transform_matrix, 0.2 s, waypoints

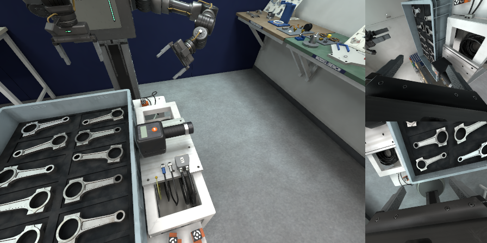R 526 -35 345, 0 0 -100, 0 -100 0, 110. L 530 292 273, 35 -85 -40, 36 51 -78, 110. Base. Camera 1189 178 632, -64 19 -75, 27 96 1
right matrix: 1.000 -0.003 0.000 0.526 -0.003 -1.000 -0.001 -0.035 0.000 0.001 -1.000 0.345; gripper: 0.110
left matrix: -0.861 0.363 0.355 0.530 -0.132 0.514 -0.847 0.292 -0.490 -0.777 -0.395 0.273; gripper: 0.110
base: 0.000 0.000 0.000

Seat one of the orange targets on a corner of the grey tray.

right matrix: 1.000 -0.003 0.000 0.526 -0.003 -1.000 0.000 -0.035 0.000 0.000 -1.000 0.345
left matrix: -0.793 0.605 0.066 0.510 0.233 0.403 -0.885 0.158 -0.562 -0.687 -0.460 0.285
base: 0.000 0.000 0.002
